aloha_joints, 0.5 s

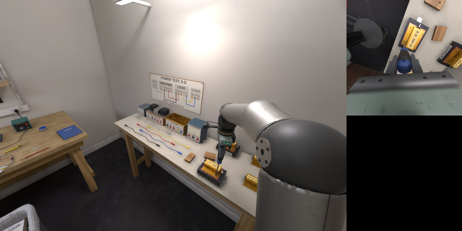R joints -5 16 -6 97 1 67 92, 526 -2 222, 0 -2 -100, 100 -5 0, 31. Torso joints 495. Base. Camera 23 163 684, 87 13 -47, 14 -99 0
[-0.092, 0.275, -0.106, 1.698, 0.013, 1.167, 1.609, 0.28, 0.495, 0.000, 0.000, 0.000]

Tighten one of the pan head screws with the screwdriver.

[-0.233, 0.301, -0.289, 1.682, 0.085, 1.187, 2.740, 0.20, 0.495, 0.000, 0.000, 0.000]
